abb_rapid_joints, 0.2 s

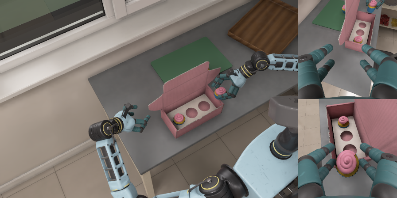R joints 63 78 -67 128 -72 48 -124, 422 -132 927, 22 71 -67, 96 -29 0, 48, tips 19 -32 131, 19 32 131, -19 33 131, -19 -33 131. L joints 43 59 -16 95 -68 91 -140, 493 255 1021, 16 -76 -63, -98 -21 0, 55, tips 19 36 131, 19 -36 131, -19 -36 131, -19 36 131. Torso joints 617. Base. Camera 4 474 2031, 45 -25 -86, -58 -82 -6
T_ROB_R: MoveAbsJ [62.7,77.6,-67.0,127.5,-72.5,47.8,-124.0], vmax, fine, tool0;
T_ROB_R: g_MoveTo 48.4;
T_ROB_R: Set_thumb [18.6,-32.5,131.2];
T_ROB_R: Set_index [18.6,32.1,131.2];
T_ROB_R: Set_middle [-18.6,32.7,130.8];
T_ROB_R: Set_ring [-18.6,-32.9,131.1];
T_ROB_L: MoveAbsJ [42.8,59.3,-16.5,95.4,-68.5,90.5,-140.2], vmax, fine, tool0;
T_ROB_L: g_MoveTo 55.3;
T_ROB_L: Set_thumb [18.6,35.6,131.0];
T_ROB_L: Set_index [18.6,-36.0,131.2];
T_ROB_L: Set_middle [-18.6,-35.9,131.2];
T_ROB_L: Set_ring [-18.6,35.8,131.1];
Set_torso [616.5];
Set_base [0.0,0.0,0.0];

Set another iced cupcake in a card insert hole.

T_ROB_R: MoveAbsJ [67.4,63.0,-71.1,122.7,-79.0,50.0,-117.9], vmax, fine, tool0;
T_ROB_R: g_MoveTo 49.0;
T_ROB_R: Set_thumb [18.6,-33.0,131.2];
T_ROB_R: Set_index [18.6,32.4,131.2];
T_ROB_R: Set_middle [-18.6,27.6,130.2];
T_ROB_R: Set_ring [-18.6,-26.8,130.4];
T_ROB_L: MoveAbsJ [43.0,59.4,-16.4,95.4,-68.4,90.6,-140.1], vmax, fine, tool0;
T_ROB_L: Set_thumb [18.6,35.5,131.1];
T_ROB_L: Set_index [18.6,-36.3,131.2];
T_ROB_L: Set_middle [-18.6,-36.3,131.2];
T_ROB_L: Set_ring [-18.6,36.4,131.2];
Set_torso [615.0];
Set_base [-0.2,0.0,0.0];
